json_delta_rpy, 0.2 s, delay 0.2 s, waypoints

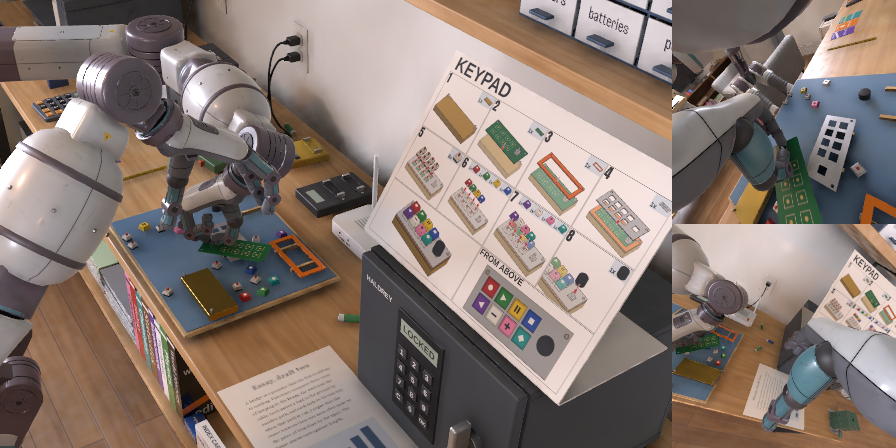R 498 -546 340, 0 0 -100, 100 0 0, 119, tips 21 -14 152, 30 130 154, 6 130 155. L 550 -272 77, -1 0 -100, 84 -54 0, 0, tips 24 -41 134, 27 -67 137, 8 -56 79. Camera 243 -1536 1018, 34 75 -57, 92 -40 1

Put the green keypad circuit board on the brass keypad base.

{"right": {"position": {"x": -0.4, "y": 0.1, "z": 0.2}, "rotation": {"roll": 0.0, "pitch": -0.1, "yaw": 0.0}}, "left": {"position": {"x": -27.9, "y": -25.3, "z": -1.9}, "rotation": {"roll": 0.2, "pitch": -0.1, "yaw": -26.6}, "thumb": {"thumb_x": 1.2, "thumb_y": -9.7, "thumb_z": -4.4}, "index": {"index_x": 2.1, "index_y": 8.9, "index_z": -5.7}, "middle": {"middle_x": 0.0, "middle_y": 0.8, "middle_z": 0.6}}}
